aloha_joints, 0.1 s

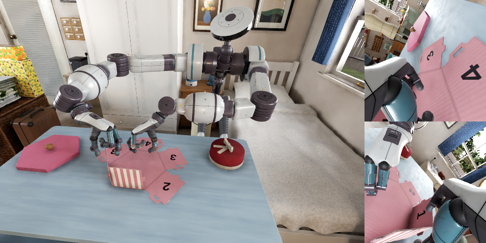R joints -53 115 80 67 144 -66 -100, 830 -506 982, 36 16 -92, 11 97 21, 45, tips 23 13 152, 21 103 152, 8 55 93. L joints 112 -4 -89 84 47 -55 9, 710 -405 887, 47 4 -88, -17 99 -4, 32, tips 23 -22 137, 23 -95 140, 8 -54 93. Torso joints 374. Camera 1352 -170 1461, -85 -6 -52, -9 100 2
[1.947, -0.067, -1.559, 1.465, 0.812, -0.959, 0.156, 0.27, 0.023, -0.022, 0.137, 0.023, -0.095, 0.140, 0.008, -0.054, 0.093, -0.919, 1.999, 1.399, 1.175, 2.513, -1.148, -1.738, 0.38, 0.023, 0.013, 0.152, 0.021, 0.103, 0.152, 0.008, 0.055, 0.093, 0.374]

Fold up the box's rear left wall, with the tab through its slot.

[1.968, -0.013, -1.524, 1.404, 1.057, -0.881, -0.108, 0.24, 0.023, -0.023, 0.135, 0.023, -0.094, 0.138, 0.008, -0.054, 0.092, -0.849, 1.927, 1.363, 1.339, 2.408, -1.028, -1.587, 0.40, 0.022, 0.012, 0.152, 0.022, 0.103, 0.152, 0.008, 0.054, 0.093, 0.374]
